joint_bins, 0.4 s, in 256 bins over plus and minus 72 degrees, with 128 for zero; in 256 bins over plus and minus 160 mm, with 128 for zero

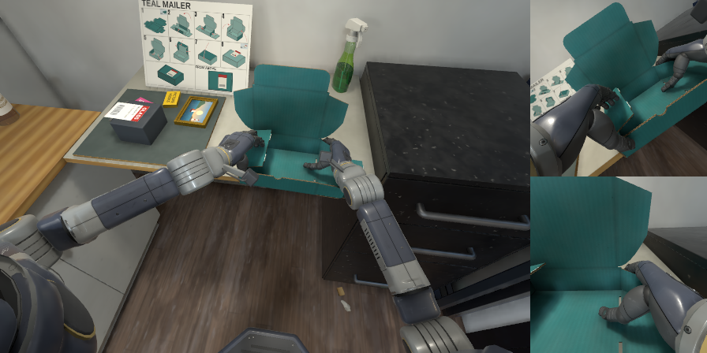R joints 27 24 -49 83 6 -34 58, 633 -68 919, 42 56 -71, 90 -34 27, 65, tips 28 8 124, 21 89 125, 4 87 125, -12 83 122, -27 87 110. L joints 56 57 -96 108 17 -45 56, 545 104 973, 35 -23 -91, -90 20 -39, 83, tips 16 2 124, 21 -98 125, 4 -94 125, -12 -92 121, -28 -93 108. Torso joints 621. Base. Head 8 52. Camera 105 11 1475, 61 8 -79, 14 -99 0

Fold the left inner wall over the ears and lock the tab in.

128 128 128 128 128 128 128 178 128 128 128 128 128 128 128 128 128 128 128 128 128 128 128 125 142 126 123 150 134 117 217 128 128 128 128 128 128 128 128 128 128 128 128 128 128 128 128 128 128 128 128 128
